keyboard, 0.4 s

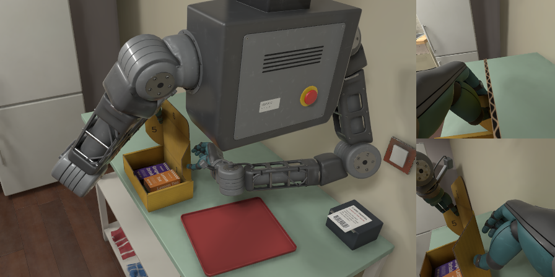R -17 688 965, -67 58 46, 29 -36 88, 44, tips 15 17 124, 21 76 126, 4 76 125, -13 77 122. L -153 668 1181, 31 88 37, 64 9 -76, 2, tips 14 -35 123, 21 -47 124, 4 -56 125, -13 -69 122. Base. Camera 865, 2 53 85, 100 -5 0

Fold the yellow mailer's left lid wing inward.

L> s3 q6 j1 x2 thumb 1 -4 -2 index -1 5 -2 middle 0 4 -2 ring 0 2 -1
